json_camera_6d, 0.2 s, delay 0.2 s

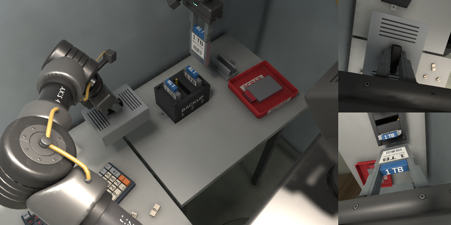R 91 -233 973, 4 55 84, -61 -65 45, 47. L -144 -20 901, 31 33 89, 61 65 -46, 15. Camera 968, -5 -54 -84
{"right": {"position": [0.091, -0.233, 0.973], "rotation": [-0.792, 0.526, -0.310, -0.610, -0.650, 0.454], "gripper": 0.047}, "left": {"position": [-0.144, -0.020, 0.901], "rotation": [0.728, -0.686, 0.002, 0.611, 0.647, -0.457], "gripper": 0.015}}

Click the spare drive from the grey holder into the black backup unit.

{"right": {"position": [0.039, -0.177, 0.969], "rotation": [-0.791, 0.525, -0.314, -0.611, -0.650, 0.453], "gripper": 0.037}, "left": {"position": [-0.144, -0.020, 0.900], "rotation": [0.727, -0.686, 0.002, 0.611, 0.647, -0.457], "gripper": 0.000}}
